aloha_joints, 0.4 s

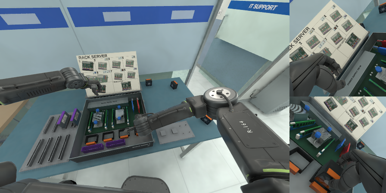R joints 82 11 -114 112 34 -75 103, 415 68 85, 0 0 -100, 96 28 0, 32, tips 13 17 104, 19 61 105, 7 61 105, -8 28 56, -18 34 44. L joints 112 69 -122 108 66 -49 50, 545 331 215, 0 0 -100, -100 0 0, 18, tips 13 -24 104, 20 -54 105, 6 -55 105, -8 -34 56, -18 -33 50. Torso joints 767. Base. Camera 134 8 632, 69 5 -72, 8 -100 0
[1.957, 1.206, -2.128, 1.890, 1.146, -0.861, 0.872, 0.22, 0.013, -0.024, 0.104, 0.020, -0.054, 0.105, 0.006, -0.055, 0.105, -0.008, -0.034, 0.056, -0.018, -0.033, 0.050, 1.438, 0.185, -1.983, 1.963, 0.590, -1.301, 1.791, 0.39, 0.013, 0.017, 0.104, 0.019, 0.061, 0.105, 0.007, 0.061, 0.105, -0.008, 0.028, 0.056, -0.018, 0.034, 0.044, 0.767, 0.000, 0.000, 0.000]

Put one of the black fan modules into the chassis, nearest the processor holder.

[1.957, 1.206, -2.128, 1.890, 1.146, -0.861, 0.872, 0.22, 0.013, -0.025, 0.104, 0.020, -0.055, 0.106, 0.006, -0.055, 0.105, -0.009, -0.033, 0.056, -0.018, -0.033, 0.050, 1.427, 0.197, -1.982, 1.957, 0.582, -1.292, 1.802, 0.21, 0.018, 0.058, 0.086, 0.017, 0.039, 0.098, 0.005, 0.040, 0.096, -0.008, 0.028, 0.057, -0.018, 0.034, 0.044, 0.767, 0.000, 0.000, 0.000]
